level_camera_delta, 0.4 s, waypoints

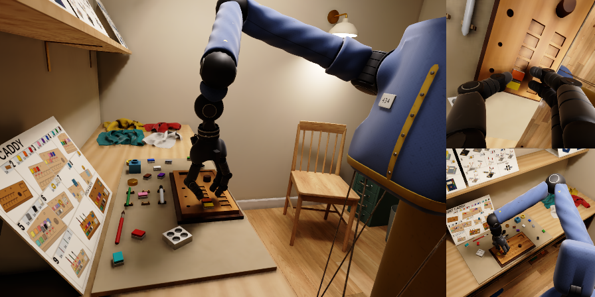R -18 358 712, 4 99 14, 82 -12 56, 32, tips 0 -28 177, 15 26 178, -15 27 179. Base. Camera 1237, 2 30 96, 100 -8 0

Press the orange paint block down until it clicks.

R520506511501500499501t500500500i500500500m500500500 B500500500
